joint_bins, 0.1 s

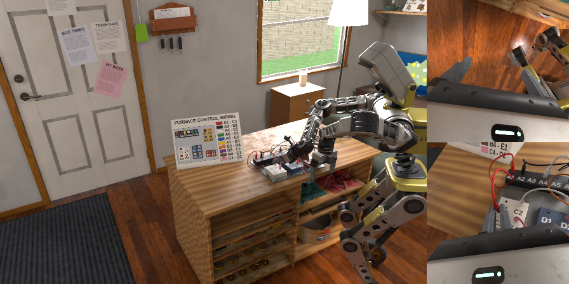R joints 83 -2 -112 76 38 -83 113, 564 5 104, 72 -27 -64, -35 -94 0, 11. L joints -49 137 40 130 -78 58 -155, 331 191 169, 0 0 -100, -72 -70 0, 110. Torso joints 358. Base. Camera 426 1515 990, 28 -85 -45, -96 -28 -5

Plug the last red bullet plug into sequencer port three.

126 126 123 123 128 132 131 0 127 128 127 128 127 127 129 255 130 128 128 128
